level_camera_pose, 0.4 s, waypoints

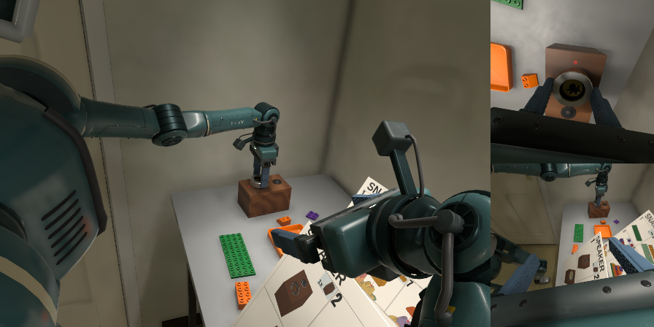R 109 261 350, -30 52 80, 88 -17 44, 110. L 78 562 953, 0 100 0, -29 0 96, 57. Base. Camera 672, 3 47 88, 100 -6 0
R527565337470552580588483544110 L520640488500600500471500596057 B500500500

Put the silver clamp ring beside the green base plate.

R527565338 L519640488499600499465501594048
